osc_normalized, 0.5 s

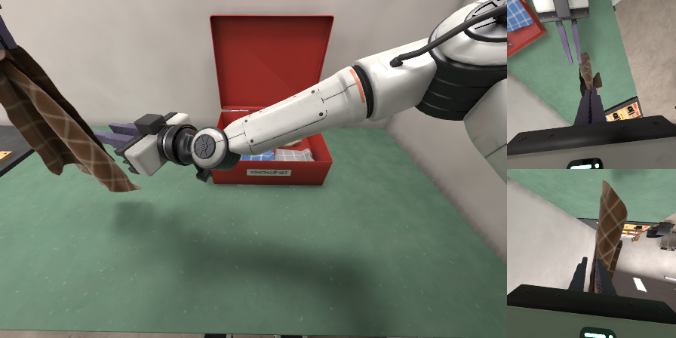R 458 295 1068, 36 92 -13, -93 36 0, 21. L 445 350 1233, -1 28 -96, -94 34 10, 3. Base. Head 0 46. Camera 151 0 1279, 70 0 -72, 0 -100 0

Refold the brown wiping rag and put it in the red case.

[0.040, 0.077, 0.076, 0.000, 0.010, -0.006, 0.69, 0.000, 0.000, 0.000, 0.000, 0.000, 0.000, 0.92, 0.000, 0.000, 0.000, 0.000, 0.000]
